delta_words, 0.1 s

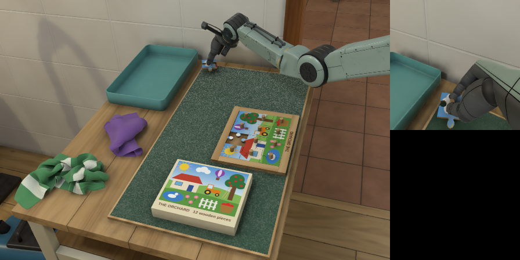R 14 791 1423, -44 89 10, 23 1 97, 0, tips 19 42 149, 22 67 150, 8 54 76, -14 52 67. Camera 1674, -4 62 78, 100 6 0

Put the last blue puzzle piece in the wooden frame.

R up 26t502510497i501489496m500500500r500500500
